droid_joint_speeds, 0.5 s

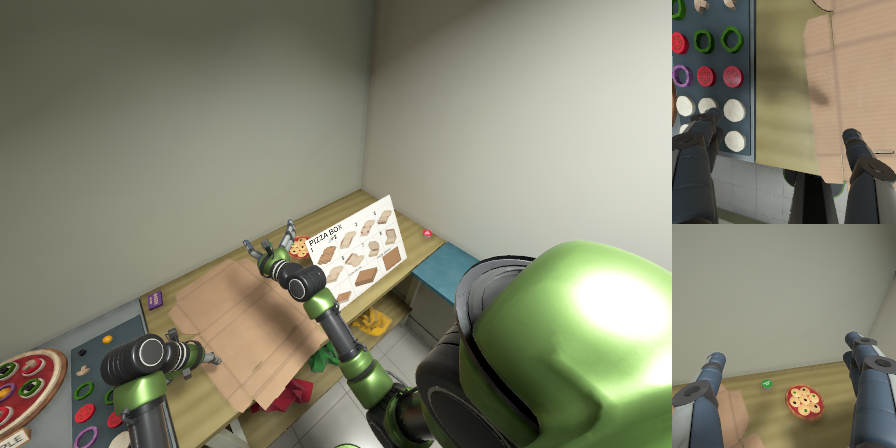R joints -7 1 118 27 -42 57, 675 -168 1171, 97 -25 -2, -24 -94 23, 126, tips 0 -75 146, 12 74 147, -12 74 147. L joints -7 4 116 25 -105 106, 501 166 968, 16 25 -95, 7 -97 -24, 126, tips 0 75 145, 12 -74 147, -12 -74 147. Torso joints 686. Base. Head -33 41. Camera 104 -45 1699, 63 -41 -66, -54 -84 0

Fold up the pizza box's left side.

[0.04, 0.43, -0.46, 0.13, -1.43, 0.59, 0.00, 0.000, 0.000, 0.000, 0.000, 0.000, 0.000, 0.000, 0.000, 0.000, -0.10, 0.05, -0.15, 0.06, 0.16, 0.37, 0.00, 0.000, 0.000, 0.000, 0.000, 0.000, 0.000, 0.000, 0.000, 0.000, 0.000, 0.000, 0.000, 0.000, 0.00, 0.00]
